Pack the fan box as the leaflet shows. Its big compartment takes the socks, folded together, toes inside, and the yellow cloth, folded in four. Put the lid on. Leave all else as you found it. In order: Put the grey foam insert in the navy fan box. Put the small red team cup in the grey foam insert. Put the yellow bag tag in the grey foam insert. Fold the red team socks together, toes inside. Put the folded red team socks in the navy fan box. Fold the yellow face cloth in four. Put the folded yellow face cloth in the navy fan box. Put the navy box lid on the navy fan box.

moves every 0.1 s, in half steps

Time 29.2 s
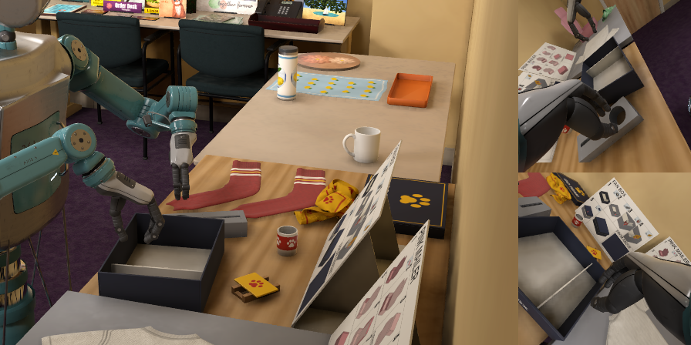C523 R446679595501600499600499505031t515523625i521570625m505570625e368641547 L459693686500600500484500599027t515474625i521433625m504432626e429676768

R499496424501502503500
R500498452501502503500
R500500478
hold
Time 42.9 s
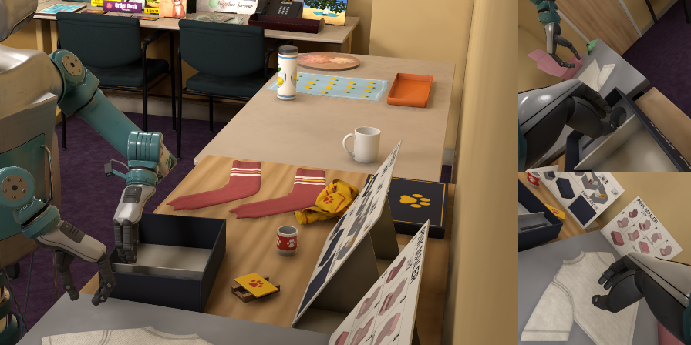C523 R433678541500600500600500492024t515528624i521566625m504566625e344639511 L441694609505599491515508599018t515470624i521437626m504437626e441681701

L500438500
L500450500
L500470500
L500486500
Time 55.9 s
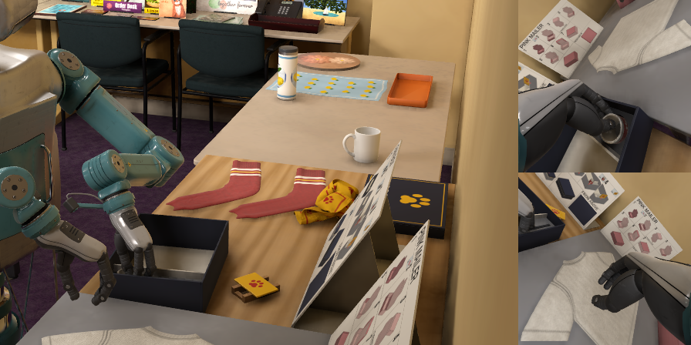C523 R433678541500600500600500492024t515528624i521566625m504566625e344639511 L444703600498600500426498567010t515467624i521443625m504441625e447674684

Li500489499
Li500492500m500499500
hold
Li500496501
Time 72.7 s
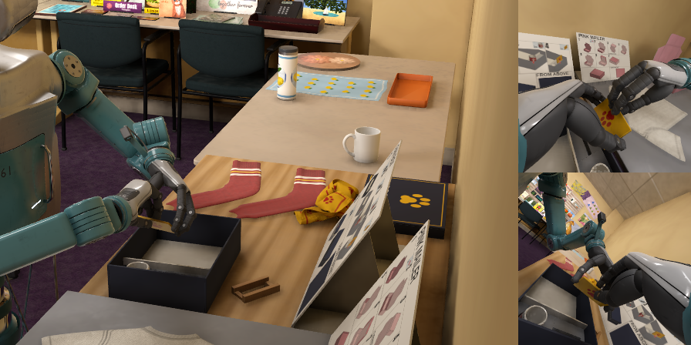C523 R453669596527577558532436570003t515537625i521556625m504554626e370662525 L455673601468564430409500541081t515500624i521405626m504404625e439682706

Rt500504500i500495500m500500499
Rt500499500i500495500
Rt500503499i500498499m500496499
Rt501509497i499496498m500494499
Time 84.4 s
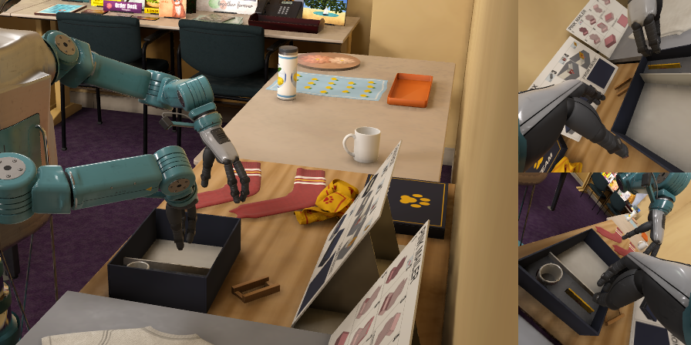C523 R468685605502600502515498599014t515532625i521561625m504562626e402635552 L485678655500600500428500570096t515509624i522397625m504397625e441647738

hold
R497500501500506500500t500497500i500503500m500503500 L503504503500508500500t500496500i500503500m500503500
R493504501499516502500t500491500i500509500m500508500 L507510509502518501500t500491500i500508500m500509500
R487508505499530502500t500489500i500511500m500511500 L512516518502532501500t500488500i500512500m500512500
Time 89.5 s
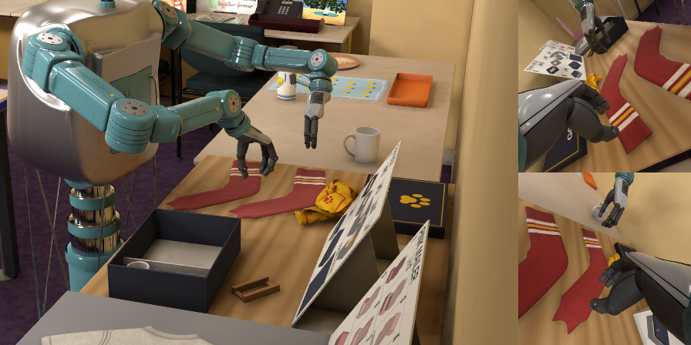C523 R503691714500600500584500554037t515521625i521573625m504573626e438639644 L542692775500600500514500599037t515479624i521428626m504427625e492647839

R500526500 L499526502
R501550503 L501550503
R503566503 L503566503
R501576503 L501574503
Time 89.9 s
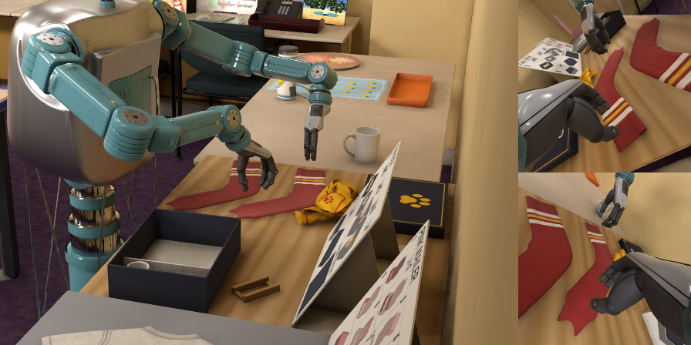C523 R503702715500600500584500554037t515521625i521573625m504573626e437644646 L542703775500600500514500599037t515479624i521428626m504427625e491650837

R501572503 L501572503
R501558503 L501558503
R499544502 L500544500
R500530500 L500528500
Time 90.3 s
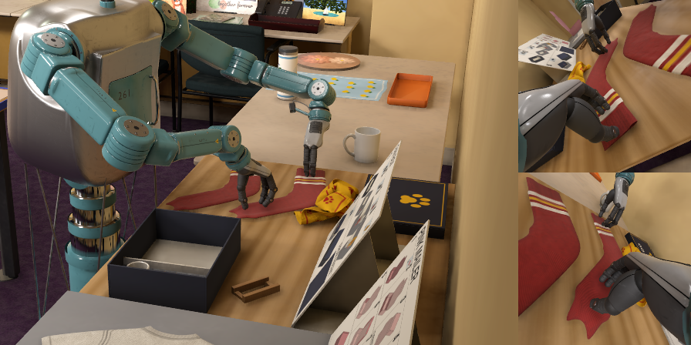C523 R503714715500600500584500554037t515521625i521573625m504573626e436650649 L543714776500600500514500599037t515479624i521428626m504427625e489655834

R500516500 L500516500
R500506500 L500506500
L500506500500500500500
R501504498 Li500499500
hold
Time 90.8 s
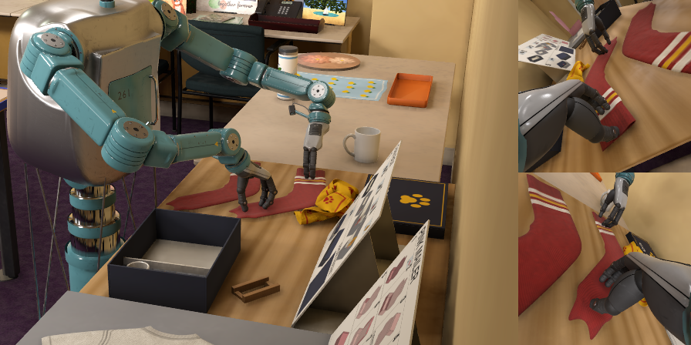C523 R503715715500600500584500554037t515521625i521573625m504573625e435651649 L543715776500600500514500599037t515480624i521428625m504428625e489655834

Rm501500500 Lm499499500
Rt500507500i500495500m500495500 Lt500495500i500505500m500505500
Rt500506500
Rt500506500i500495500m500495500 Lt500495500i500505500m500505500
Rt500505500i500495500m500495500 Lt500495500i500505500m500505500
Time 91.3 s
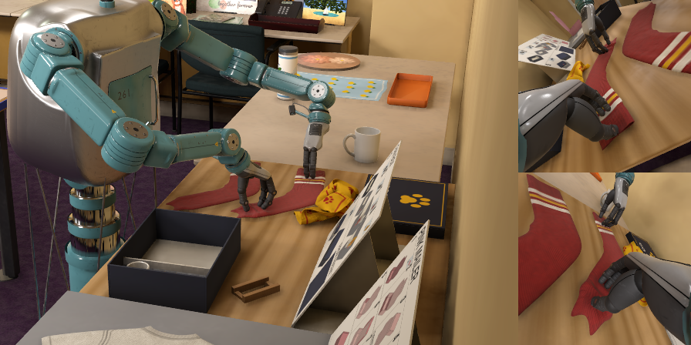C523 R503715715500600500584500554028t515526625i521568625m504569625e435651649 L543715775500600500514500599029t515476624i521432625m504432625e489655834

Rt500505500i500495500m500495500 Li500505500m500505500
Rt500505500i500495500m500495500 Lt500495500i500506500m500505500
Rt500505500i500495500m500494500 Lt500495500i500506500m500505500
Rt500505500i500495500m500494500 Lt500495500i500506500m500505500
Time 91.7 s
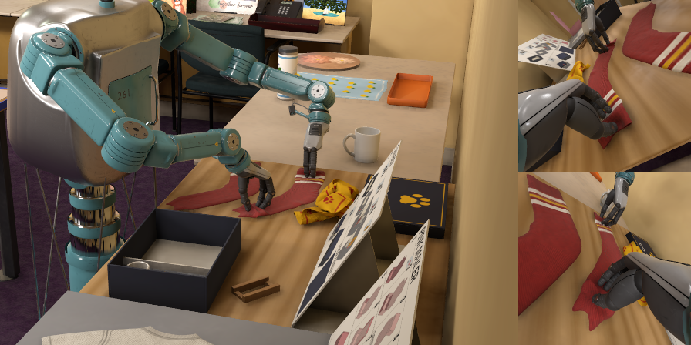C523 R503715715500600500584500554017t515531625i521562626m504563626e435651649 L543715775500600500514500599019t515471625i521438626m504437625e489655834

Rt500506500i500494500m500494500 Lt500495500i500506500m500505500
Rt500506500i500494500m500494500 Lt500495500i500507500m500505500
Rt500506500i500494500m500494500 Lt500495500i500507500m500505500
Rt500506499i500494499m500493499 Lt500495500i500508499m500506500
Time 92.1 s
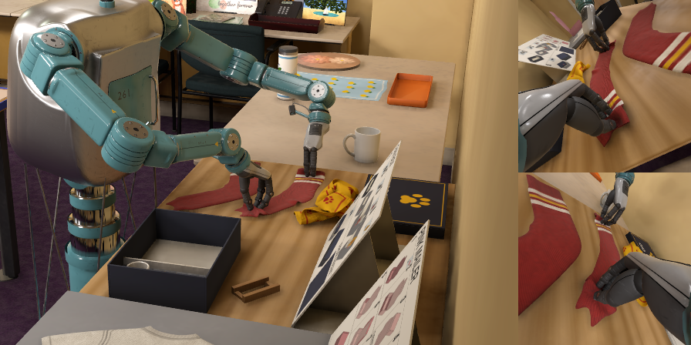C523 R503715715500600500584500554005t515537625i521556626m504557626e435651649 L543714775500600500514500599007t515466625i522444627m504443626e489655833

Rt500507499i500493499m500493499 Lt500494500i499509498m500506500
Rt500508499i500494499m500493499 L500506504t500494500i499508498m500506500
Rt500503499i499494499m500499499 Lt500493499m500506499
Rt500506498i499496499m500497498 Lt500495499m500502499
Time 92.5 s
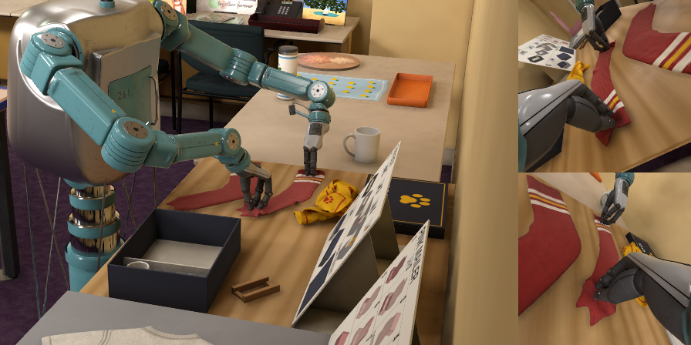C523 R504715715500600500584500555001t515537626i522553626m504554627e435651649 L543714775500600500514500599000t515463626i521448626m504448626e489655834

Rt501511497i499494498m501495498 Lt501490497i499508497m500504498
Rt501515496i499492497m501493498 Lt501486495i499510496m500505497
Rt501516495i499491496 Lt501485495i499511496
Rm500494497
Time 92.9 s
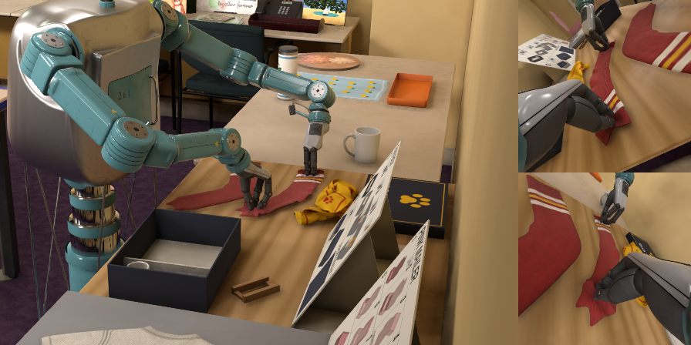C523 R504715715500600500584500555000t515537626i521551626m504553626e435651649 L543715775500600500514500599000t515462625i522448626m504449625e489655834

Rm500494497
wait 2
R496492498t501517495e502490494 L497494503
R492476499 L492478503
R486450503 L482450506
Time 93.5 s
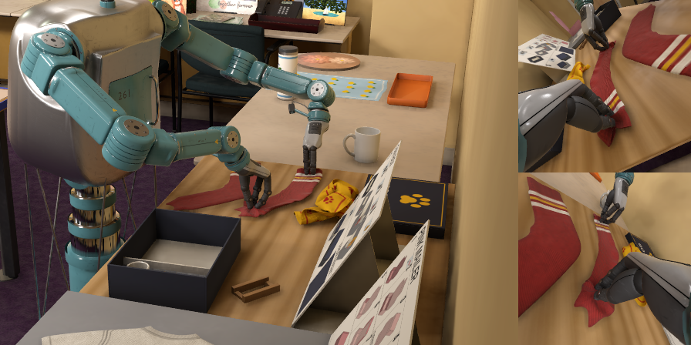C523 R503713715500600500584500554000t515537626i521551626m504551626e436650648 L542713776500600500514500599000t515462625i522449626m504450625e489655835

R477430508500498500500 L474428506500498500500
R465424511 L459424511
R454432511500496500500 L444434514499496502500
R442452515500496500500 L433452515499494502500e468458567
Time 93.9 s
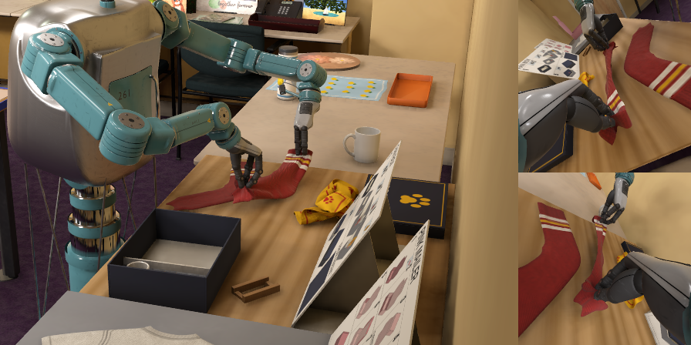C523 R496698717500600500583500556000t515537626i521551626m504551625e434645643 L534698778500600500513500599000t515462625i522449626m504450625e485648846

R434474518499494502500e488490482 L423474518500494500500
R429500520499492502500e484504487 L416500519500494500500
R431518519500492500500e480516492 L414518518499492502500
R434532518500494500500 L422530515
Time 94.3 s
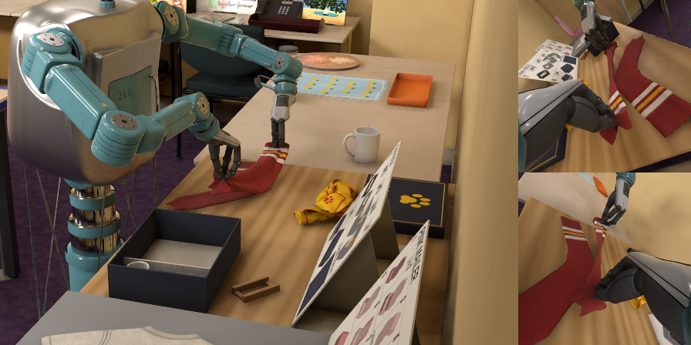C523 R482697721500600500580500560000t515537626i521551626m504551625e431645640 L517697782500600500507500600000t515462625i522449626m504450625e477639859

R444538516499496502500m500496498 L434536514499496502500
R451542514 L443542513
R456544512 L447544513
R459544511 L450544512
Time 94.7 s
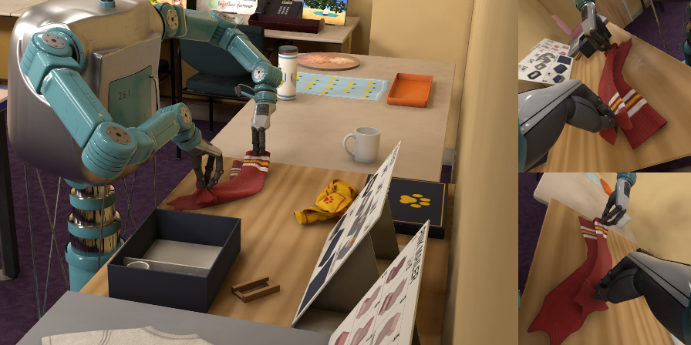C523 R471705724500600500579500561000t515537626i521551626m504550625e426652641 L504705784500600500505500600000t515462625i522449626m504450625e472633864

R461540510 L454540511
R470530509 L465530507
R480520507 L478518506
R490510502 L488510502
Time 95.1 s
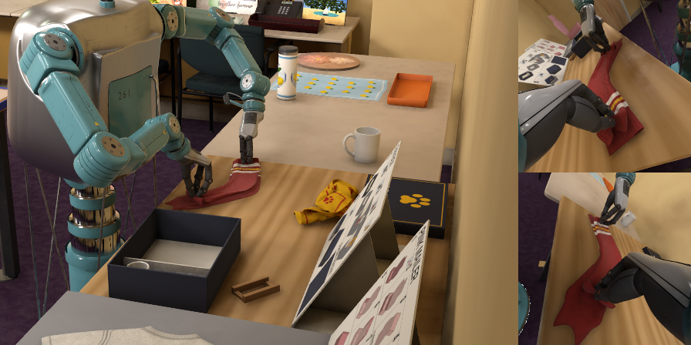C523 R464711726500600500579500561000t515537626i521551626m504550625e422658642 L497711786500600500505500600000t515462625i522449626m504450625e470631866

hold
hold
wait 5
Rt501507498i500501500m500505501 Lt501491497i499505498m500498500
Rt500484501i501523503m500522503 Lt500505499i500489502m500487501
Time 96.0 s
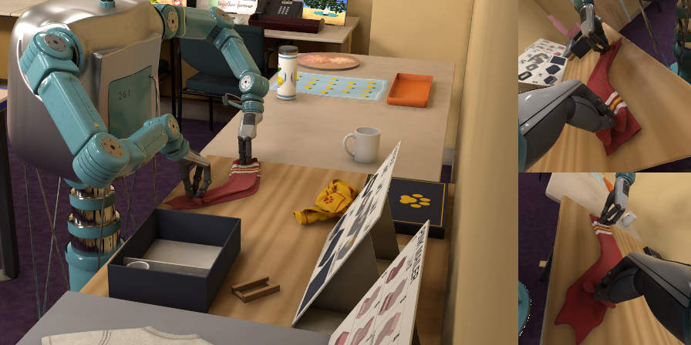C523 R464712726500600500579501561000t515537626i521551626m504551625e422658642 L496712786500600500505500600000t515462625i522449626m504450625e470632866

Rt501469500i500537502m500540501 Lt500516499i500481500m500479501
Rt500463499i500537500 Lt500518499i499477499m501484500
Rt500474497i499524497m501519498 Lt500514500m501487500
Rt500487498i500516496m501510498 Lt500506500
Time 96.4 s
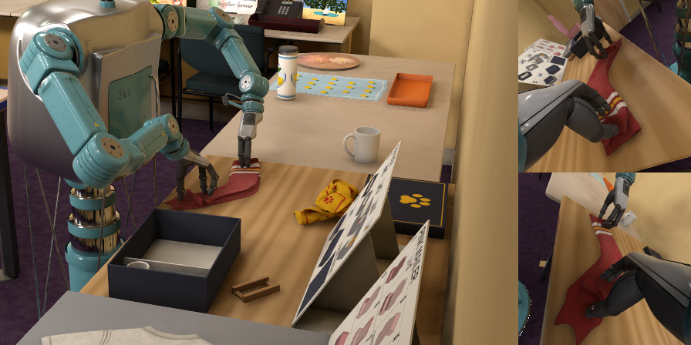C523 R464712726500600500579501561070t515503626i521587629m504590627e422658642 L496712786500600500506500600034t515479624i521429625m504430625e470632866

Lm500496500
Rm500504499
hold
hold
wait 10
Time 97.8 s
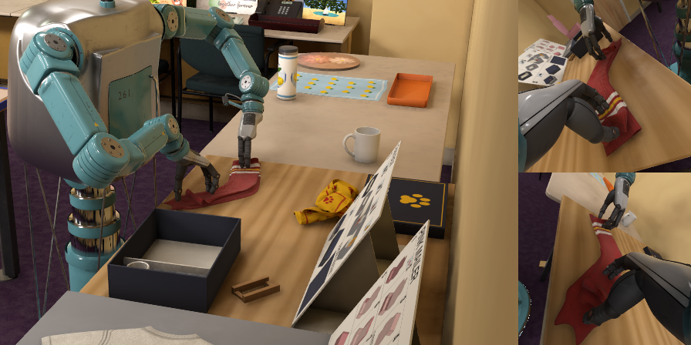C523 R464712726500600500579501561082t515498625i521596625m504596625e422658642 L496712786500600500506500600040t515480624i521426625m504426625e470632866

R500498500 L500496500
R500492500 L500492500
R500474500 L500478500
R502454501501498498500 L502460501
